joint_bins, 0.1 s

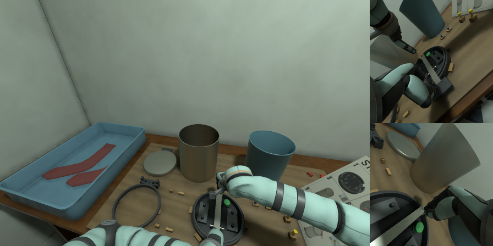R joints 70 32 -69 96 61 -82 86, 525 -3 898, 1 0 -100, 95 33 1, 0, tips 12 34 104, 18 42 105, 3 41 105. L joints 44 20 -68 125 60 -142 137, 337 0 864, 0 0 -100, -100 1 0, 0, tips 18 -37 67, 15 -39 104, 5 -36 62. Torso joints 266. Base. Camera 138 24 1419, 84 24 -49, 26 -96 -3

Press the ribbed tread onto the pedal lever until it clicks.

126 127 127 125 127 131 126 0 128 128 128 128 128 128 128 128 128 128 128 128 128 128 128 128 0 128 128 128 128 128 128 128 128 128 128 128 128 128
